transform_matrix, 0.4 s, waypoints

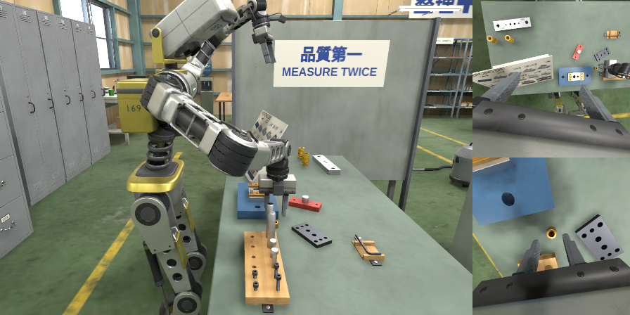R 375 -184 57, 0 0 -100, 100 -3 0, 42. L 395 209 520, 28 -9 -96, -30 -96 0, 110. Base. Camera 232 -1042 509, 2 95 -30, 100 -2 0
right matrix: 0.032 0.999 -0.005 0.375 0.999 -0.032 0.004 -0.184 0.004 -0.005 -1.000 0.057; gripper: 0.042
left matrix: 0.914 -0.296 0.277 0.395 -0.282 -0.955 -0.090 0.209 0.291 0.004 -0.957 0.520; gripper: 0.110
base: 0.000 0.000 0.000

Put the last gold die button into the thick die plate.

right matrix: 0.032 0.999 0.003 0.377 0.999 -0.032 0.000 -0.182 0.000 0.003 -1.000 0.028
